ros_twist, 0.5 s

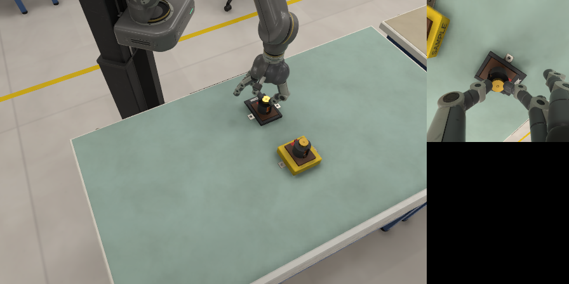R 507 -144 77, 0 0 -100, -96 28 0, 20, tips 0 -23 175, 30 96 176, 0 20 178, -30 94 176. Base. Camera 573 -876 912, -18 51 -84, 95 30 -3

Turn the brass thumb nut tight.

twist: {linear: {x: 0.000, y: 0.000, z: 0.000}, angular: {x: 0.00, y: 0.00, z: 0.16}}
gripper: {position: 0.023}
thumb: {thumb_x: 0.000, thumb_y: -0.028, thumb_z: 0.008}
index: {index_x: 0.000, index_y: 0.002, index_z: 0.000}
middle: {middle_x: 0.000, middle_y: 0.042, middle_z: 0.015}
ring: {ring_x: 0.000, ring_y: 0.000, ring_z: 0.000}
cmd_vel: {linear: {x: 0.000, y: 0.000}, angular: {z: 0.000}}
